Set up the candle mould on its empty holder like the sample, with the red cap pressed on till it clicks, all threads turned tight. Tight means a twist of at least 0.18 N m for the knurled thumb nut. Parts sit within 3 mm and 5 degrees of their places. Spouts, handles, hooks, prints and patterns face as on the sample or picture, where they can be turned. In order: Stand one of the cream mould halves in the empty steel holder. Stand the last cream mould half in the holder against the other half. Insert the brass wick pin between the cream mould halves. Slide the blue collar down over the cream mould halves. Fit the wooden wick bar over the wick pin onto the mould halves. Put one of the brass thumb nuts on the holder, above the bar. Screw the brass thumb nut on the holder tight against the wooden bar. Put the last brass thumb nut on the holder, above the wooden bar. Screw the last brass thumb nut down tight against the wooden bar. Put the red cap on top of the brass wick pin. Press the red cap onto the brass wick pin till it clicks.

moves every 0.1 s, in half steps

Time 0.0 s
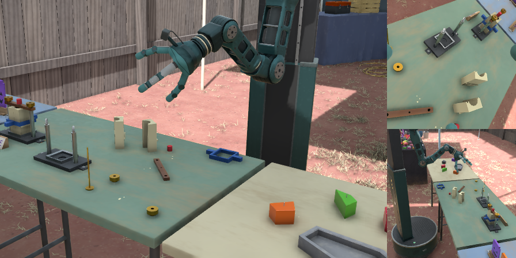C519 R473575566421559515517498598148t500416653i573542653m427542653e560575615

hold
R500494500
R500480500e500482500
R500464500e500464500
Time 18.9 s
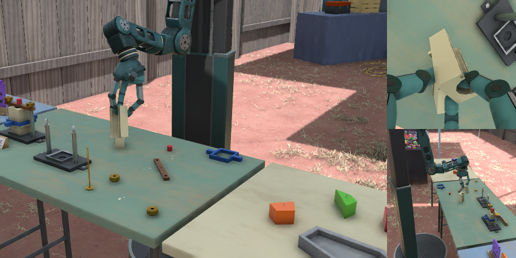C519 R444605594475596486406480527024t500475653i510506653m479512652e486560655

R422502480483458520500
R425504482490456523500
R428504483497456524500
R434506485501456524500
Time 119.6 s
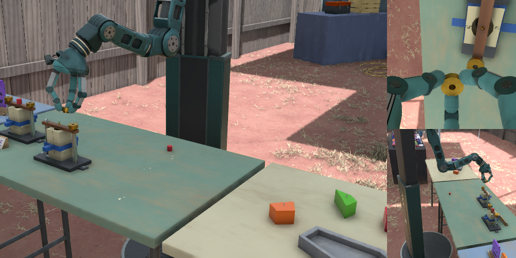C519 R412594564486597480587522545022t500482652i517510652m483510652e476559633

R420512576519530484500i487494494m513491493
R422514575520528483500i487494494m513491493
R429520566521524484500i487494494m513491493
R439524556518520486500i487494494m513490493
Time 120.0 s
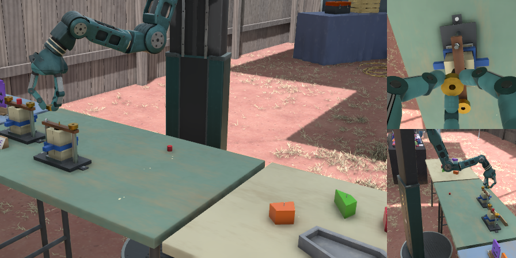C519 R396598579496600495595505529022t500482652i517510652m483510652e466555629

R458530540513516491500i487494494m513490493
R475532526509510495500i487494494m513490493
R490522512504504498500i487494494m513490493
Ri487494494m513490493
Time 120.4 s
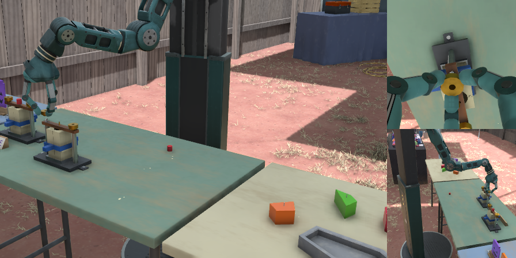C519 R392603584500600500597500523022t500482652i517510652m483510652e461553628

Ri487494494m513490493
Ri487494494m513490493
R502502499i487494494m513490493
R501506497i487494494m513490493
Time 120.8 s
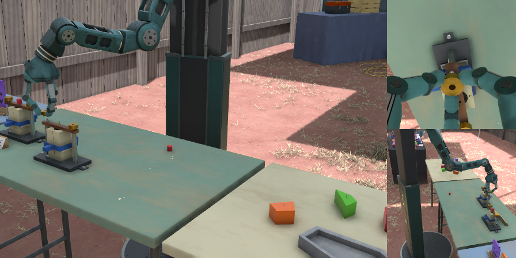C519 R392603584500600500597500524022t500482652i517510652m483510652e461553628

R501512497i487494494m513490493
R499512498i487494494m513490493
R500512500i487494494m513490493
R500508500i487494494m513490493
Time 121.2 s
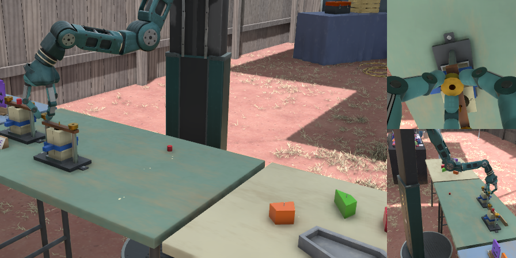C519 R392606583500600500597500524022t500482652i517510652m483510652e461553628

R501508502i487495494m513490493
R501508502i487495494m513490493
R501510502t499510496i488495494m513490493
Rt499510496i488495495m513490493
